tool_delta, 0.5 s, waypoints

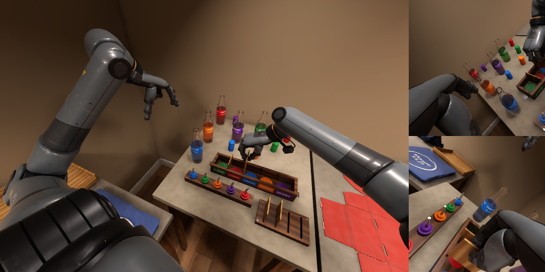R 174 478 434, -5 100 0, -92 -5 39, 0, tips 17 39 123, 24 53 124, 6 54 124, -14 43 56. L -145 275 471, 0 100 0, -61 0 -79, 96, tips 17 13 122, 29 -106 123, 6 -107 125, -13 -40 67. Base. Head 38 40. Camera 602, 0 64 77, 100 0 0

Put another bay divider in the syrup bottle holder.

R500498508497497504500t505525489i499484493m500489494r500500500 L500500500t500500500r500500500 B500500500
